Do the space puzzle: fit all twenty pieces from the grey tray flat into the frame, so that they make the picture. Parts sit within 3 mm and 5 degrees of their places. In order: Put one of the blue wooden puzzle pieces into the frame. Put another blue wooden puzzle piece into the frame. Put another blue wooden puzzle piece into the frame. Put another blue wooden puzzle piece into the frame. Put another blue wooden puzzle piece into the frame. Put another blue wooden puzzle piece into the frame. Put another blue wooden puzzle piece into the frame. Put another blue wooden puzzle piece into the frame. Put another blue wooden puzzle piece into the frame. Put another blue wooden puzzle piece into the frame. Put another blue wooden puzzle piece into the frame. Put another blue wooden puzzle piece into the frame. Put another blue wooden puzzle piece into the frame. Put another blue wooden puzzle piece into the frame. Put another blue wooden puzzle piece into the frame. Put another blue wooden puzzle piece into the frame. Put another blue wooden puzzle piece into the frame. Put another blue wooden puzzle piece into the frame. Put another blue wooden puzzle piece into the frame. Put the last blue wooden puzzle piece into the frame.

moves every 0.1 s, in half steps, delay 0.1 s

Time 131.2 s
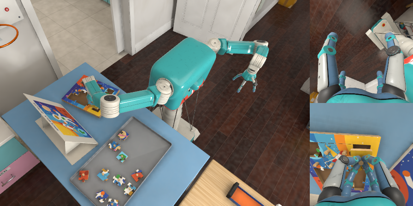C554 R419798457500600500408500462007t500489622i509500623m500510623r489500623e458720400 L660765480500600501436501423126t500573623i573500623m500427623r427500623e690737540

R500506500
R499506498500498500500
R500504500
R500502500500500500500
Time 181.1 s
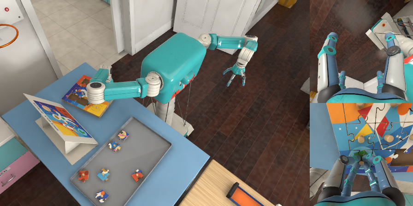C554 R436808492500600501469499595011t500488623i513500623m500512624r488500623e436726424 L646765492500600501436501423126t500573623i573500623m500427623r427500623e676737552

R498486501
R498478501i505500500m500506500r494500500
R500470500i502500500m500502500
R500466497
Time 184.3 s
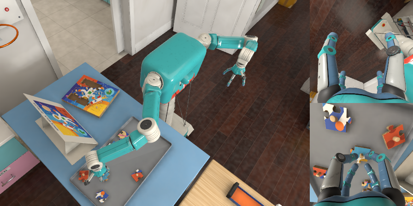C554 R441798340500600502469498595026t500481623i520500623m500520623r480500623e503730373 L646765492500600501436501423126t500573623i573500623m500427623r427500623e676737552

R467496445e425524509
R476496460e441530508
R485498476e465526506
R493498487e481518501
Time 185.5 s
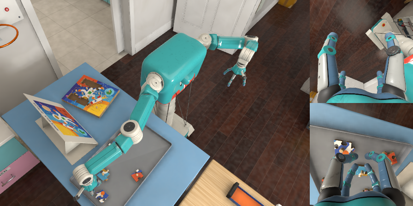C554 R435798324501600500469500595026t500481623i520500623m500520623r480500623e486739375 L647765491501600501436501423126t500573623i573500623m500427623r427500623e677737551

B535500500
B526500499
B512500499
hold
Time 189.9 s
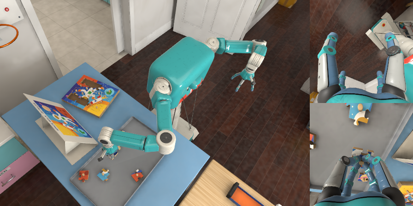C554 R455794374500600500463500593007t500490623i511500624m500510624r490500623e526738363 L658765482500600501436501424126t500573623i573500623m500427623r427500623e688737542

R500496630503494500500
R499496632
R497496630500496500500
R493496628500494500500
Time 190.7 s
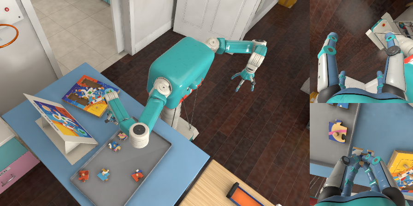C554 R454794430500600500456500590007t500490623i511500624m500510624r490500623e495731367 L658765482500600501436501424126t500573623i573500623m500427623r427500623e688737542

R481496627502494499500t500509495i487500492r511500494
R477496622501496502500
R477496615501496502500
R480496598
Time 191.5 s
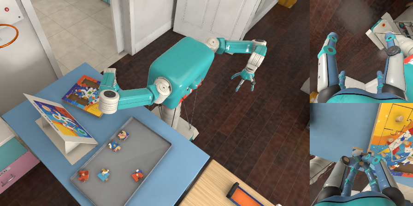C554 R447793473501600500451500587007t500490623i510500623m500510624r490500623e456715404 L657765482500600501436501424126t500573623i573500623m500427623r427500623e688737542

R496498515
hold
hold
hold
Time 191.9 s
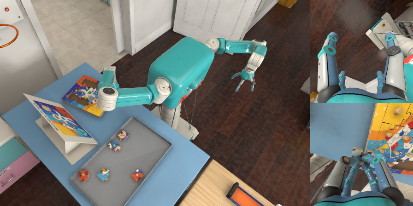C554 R447793476500600501451499587007t500490623i510500623m500510624r490500623e454715408 L657765482500600501436501424126t500573623i573500623m500427623r427500623e688737542

R498498501 B497500501
B486500500
B472500500
B459500500
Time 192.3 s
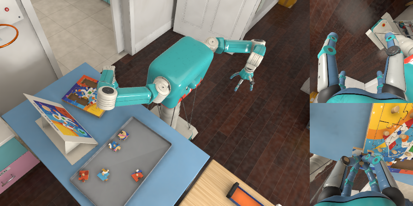C554 R444793478500600501451499587007t500490623i510500623m500510624r490500623e452715409 L655766484500600501436501424126t500573623i573500623m500427623r427500623e686737544

B449500500
B444500499
B443500499
B445500499
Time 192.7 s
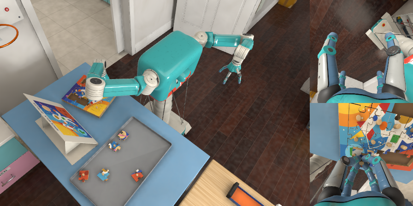C554 R427793493500600501451499587007t500490623i510500623m500510624r490500623e437715422 L638765499500600501436501424126t500573623i573500623m500427623r427500623e670737557

B453500499
B465500498
B480500498
hold
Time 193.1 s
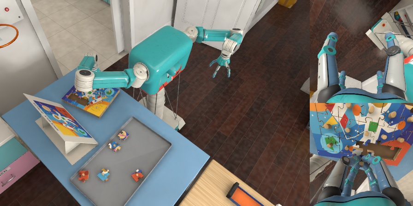C554 R413794504500600501451500587007t500490623i510500623m500510624r490500623e422715435 L624765511501600501436501424126t500573623i573500623m500427623r427500623e655737569

hold
hold
hold
hold
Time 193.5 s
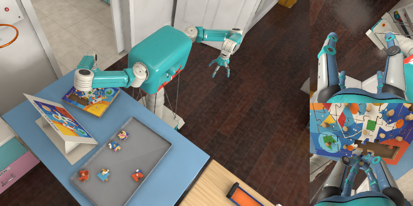C554 R413793505500600501451499587007t500490623i510500623m500510624r490500623e420715437 L624765511500600501435501424126t500573623i573500623m500427623r427500623e654737570

hold
R496500495500494500500 B500500500
R493508493500488500500
R494534495
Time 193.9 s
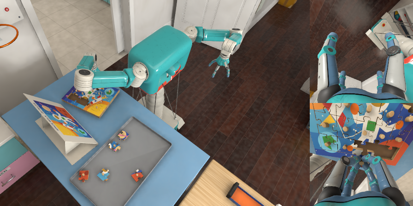C554 R412794504500600501449499586007t500490623i510500623m500510624r490500623e420715436 L624765511500600501435501424126t500573623i573500623m500427623r427500623e654737570

R499554498
R500546500
R498526501
R500516500
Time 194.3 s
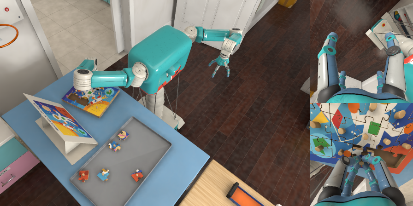C554 R412803504500600501447500585007t500490623i510500623m500510624r490500623e419717439 L624765511500600501435501424126t500573623i573500623m500427623r427500623e654737570

R500512500
R500510500
R500514500
R500518500
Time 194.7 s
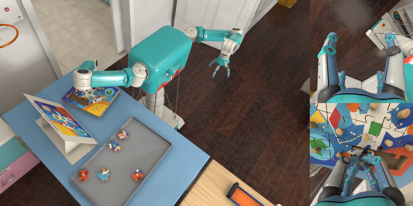C554 R412805504500600501447499585006t500490623i510500623m500510623r490500623e418717439 L624765511500600501435501424126t500573623i573500623m500427623r427500623e654737570

R500524500t500508496i488500494r512500494
hold
R500524500
hold
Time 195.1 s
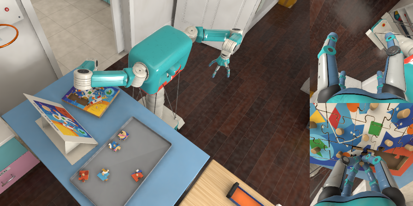C554 R412805504499600501447499585006t500490623i511500623m500510623r490500623e418718440 L624766510500600501435501424126t500573623i573500623m500427623r427500623e654737570

hold
R500510500
R500496500
R500484500
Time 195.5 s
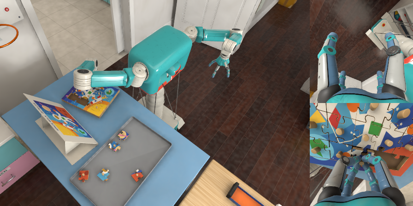C554 R412805504500600501447499585007t500490623i511500623m500510623r490500623e418718440 L624765511500600501435501424126t500573623i573500623m500427623r427500623e654737570

R500476500
hold
hold
R498502501
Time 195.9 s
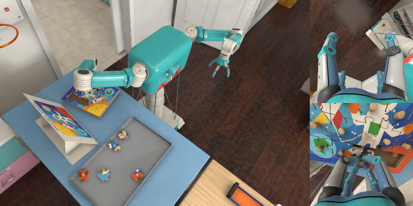C554 R412802504500600501447499585007t500490623i511500623m500510623r490500623e419717438 L624765511500600501435501424126t500573623i573500623m500427623r427500623e654737570

hold
R500502500
hold
hold
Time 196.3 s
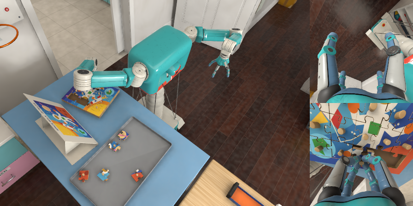C554 R412803504500600501447499585007t500490623i511500623m500510623r490500623e418717438 L624765511500600501435501424126t500573623i573500623m500427623r427500623e654737570

hold
R502502499500498500500
R502508499
R502512499
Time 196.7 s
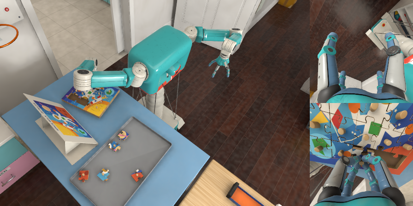C554 R412803504500600501446499584007t500490623i511500623m500510623r490500623e418717438 L624765511500600501435501424126t500573623i573500623m500427623r427500623e654737570

R500512500
R500512500
R500512500
R501514502
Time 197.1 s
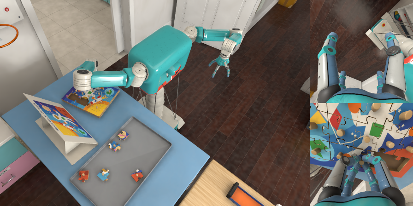C554 R412806503500600501446499584007t500489623i512500624m500510623r491500623e418718439 L624765510500600501435501424126t500573623i573500623m500427623r427500623e654737570

R500514503t500509495i485500492m500488494r510500494
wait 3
Rt500507497i490500495m500491496r509500496
R498502501t500502499i496500499m500497499r503500499
Rt500499500i501500500m500501500r499500500
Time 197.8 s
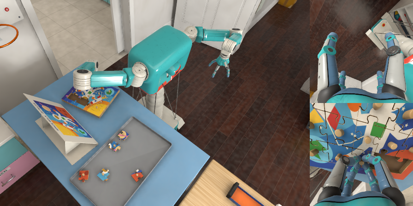C554 R412808503500600501446499584007t500489623i511500623m500510624r490500623e417718440 L624765511500600501435501424126t500573623i573500623m500427623r427500623e654737570

R498500501t500498500i502500500m500502500r498500500
Rt500497500i504500500m500504500r497500500
R500496500t500496500i505500500m500505500r496500500
R500488500t500491500i509500500m500510500r491500500
R498480501i507500500m500507500
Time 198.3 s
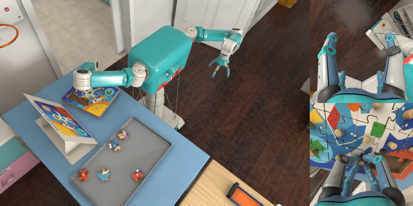C554 R412808503500600501446499584013t500486623i514500623m500513623r488500623e417718440 L624765511500600501435501424126t500573623i573500623m500427623r427500623e654737570

R498472501t500496500i504500500r494500500
R500466497
R499464488
R500470476
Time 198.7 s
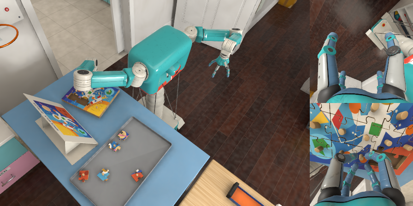C554 R412802503500600501446499584026t500480623i520500623m500520623r480500623e419717438 L624765511500600501435501424126t500573623i573500623m500427623r427500623e654737570

R499482451500498500500
R500494428
R503500402499498498500
R509500385499496498500
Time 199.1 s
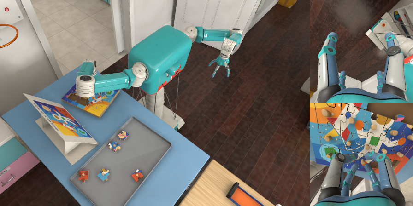C554 R412798493500600501445499584026t500480623i520500623m500520623r480500623e425718426 L624765511500600501435501424126t500573623i573500623m500427623r427500623e654737570

R516500375500496500500
R524500369500496500500e619542402
R534500372
R539500373498496501500
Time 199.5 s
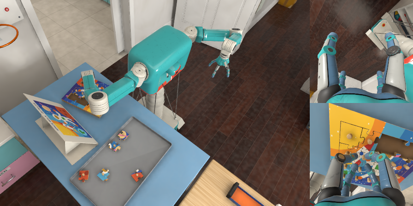C554 R415799467500600501443499582026t500480623i520500623m500520623r480500623e446725404 L624765511500600501435501424126t500573623i573500623m500427623r427500623e654737570

R547498377497496500500
R556500379499496498500
R564500383499496498500e653516483
R569500387500496500500
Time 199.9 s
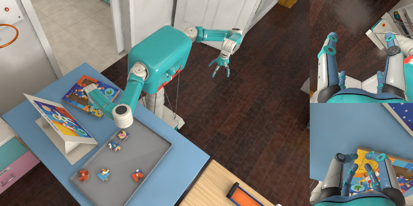C554 R424799440500600501441499581026t500480623i520500623m500520623r480500623e477731392 L624765511500600501435501424126t500573623i573500623m500427623r427500623e654737570

R573500389500496500500
R575498392497496500500
R576498393
R581500393499496498500
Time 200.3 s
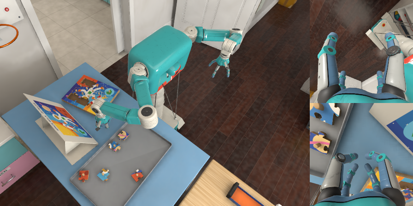C554 R440799415500600501438499579026t500480623i520500623m500520623r480500623e508732395 L624765510500600501435501424126t500573623i573500623m500427623r427500623e654737570

R584500395
R583500396500496500500
R581500397
R583500396499496498500
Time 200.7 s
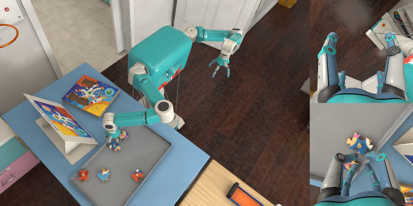C554 R457799392500600501436499577026t500480623i520500623m500520623r480500623e527732403 L624765511500600501435501424126t500573623i573500623m500427623r427500623e654737570

R583498396
R580498396499498498500
R572500399497496500500
R568502402
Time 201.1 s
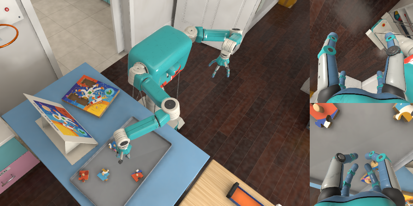C554 R474799369500600502435499576026t500480623i520500623m500520623r480500623e534734408 L624765511500600501435501424126t500573623i573500623m500427623r427500623e654737570

R557502415499498498500
R545502428e481510484
R533500447499498498500e483506487
R524500461e486506491
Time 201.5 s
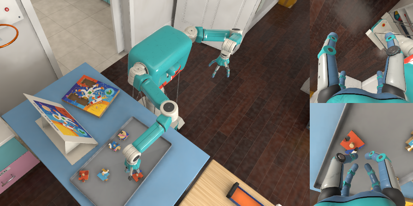C554 R487800350500600501433499574026t500480623i520500623m500520623r480500623e532737406 L624765510500600501435501424126t500573623i573500623m500427623r427500623e654738570

R512500476e490506493
R505502489e496504498
R502500496e496498498
Re500500500
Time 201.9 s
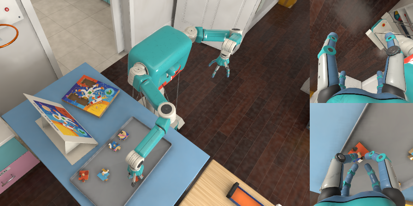C554 R490801344500600501432499574026t500480623i520500623m500520623r480500623e529738404 L624765510500600501435501424126t500573623i573500623m500427623r427500623e654738570

hold
hold
hold
hold
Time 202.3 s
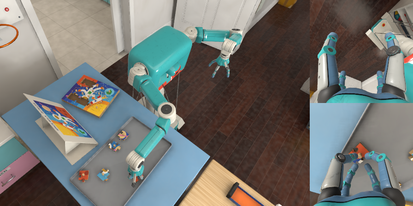C554 R491801344500600501432500574026t500480623i520500623m500520623r480500623e529738404 L624765510500600501435501424126t500573623i573500623m500427623r427500623e654738570

R497498502
R497498502
hold
R498496501
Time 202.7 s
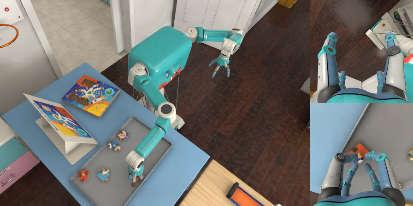C554 R490801344500600501432500574026t500480623i520500623m500520623r480500623e529738404 L624765510500600501435501424126t500573623i573500623m500427623r427500623e654738570

hold
hold
R502508503
R505520504
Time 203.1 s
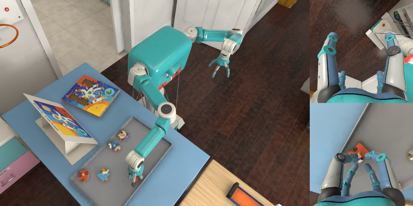C554 R490801344500600501432500574026t500480623i520500623m500520623r480500623e529738404 L624765510500600501435501424126t500573623i573500623m500427623r427500623e654738570

R504526505
R500526503t500505500i495500500m500495500r504500500
R500520503m500494500r505500500
R501514502t500505500i494500500r505500500
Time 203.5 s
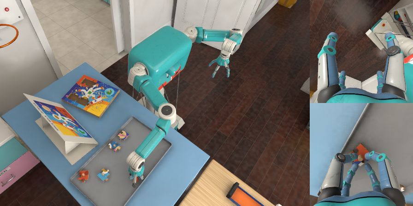C554 R491806345500600501432500574025t500481623i520500623m500520624r480500623e530741404 L624765510500600501435501424126t500573623i573500623m500427623r427500623e654738570

Rt500505500i494500500m500494500r506500500
R498500501t500505500i494500500m500494500r506500500
Rt500505500i494500500m500494500r506500500
R498498501t500505500i494500500m500493500r506500500
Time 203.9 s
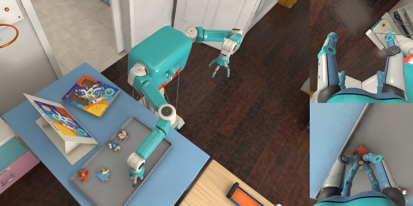C554 R491808345501600501432500574012t500487623i513500624m500513624r487500624e530743404 L624765510500600501435501424126t500573623i573500623m500427623r427500623e654738570

Rt500501499m500498499r501500499
Rt500504497i494500496m500493495r506500496
R498498501t500508495i489500493m500488492r511500493
R498488501t500509495i488500492m500486492r514500493
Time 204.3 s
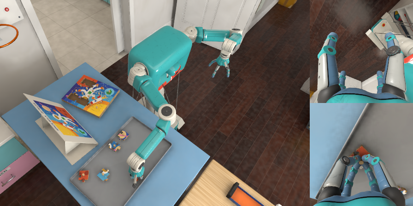C554 R491808345500600501432500574009t500489624i510500625m500511624r488500624e530743404 L624765510500600501435501424126t500573623i573500623m500427623r427500623e654738570

R498476501t500507496i490500494m500489494r511500494
R498462501r511500495e502476503
R498452501e501470502
R493448507500504500500m500488494e504470505
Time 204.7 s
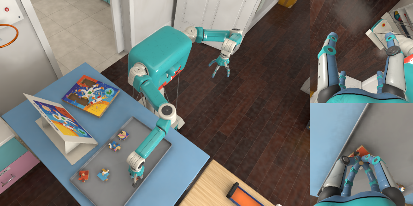C554 R491804345500600501432500574007t500490623i510500623m500510623r489500623e530740405 L624765510500600501435501424126t500573623i573500623m500427623r427500623e654738570

R483456517500510500500e505474506
R467472536500520500500t500508496i489500494r511500494e509482509
R451486552501528502500r512500494e507486507
R438494572501538502500
